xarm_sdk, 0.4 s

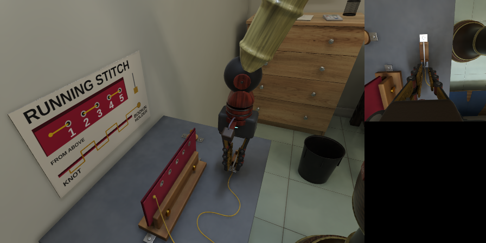R 521 144 41, 0 0 -100, -99 -10 0, 17. Camera 394 588 506, 46 -68 -57, -85 -53 -6
arm.set_servo_cartesian([520.9, 143.7, 41.2, 179.7, -0.2, -84.3])
arm.set_gripper_position(108)

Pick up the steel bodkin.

arm.set_servo_cartesian([521.2, 139.5, 26.6, 179.9, 0.1, -84.3])
